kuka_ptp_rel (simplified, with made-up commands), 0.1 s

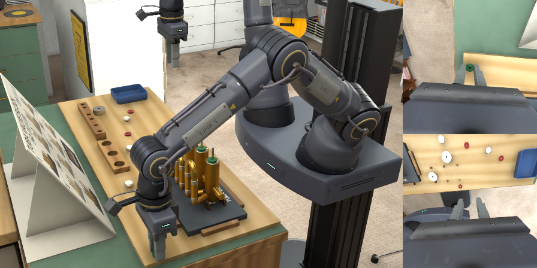R joints -17 -4 -9 110 -21 77 13, 338 -254 1084, 0 0 -100, 0 -100 0, 30. L joints -4 52 -17 67 -8 60 -2, 598 268 887, 0 0 -100, 0 -100 0, 19. Torso joints 513. Base. Camera 856 996 1583, -39 -79 -48, -90 44 1

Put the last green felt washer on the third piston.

L: PTP_REL {A1 -0.45, A2 -0.59, A3 -0.06, A4 0.40, A5 -0.06, A6 0.31, A7 0.26}
L: GRIP(15.9)
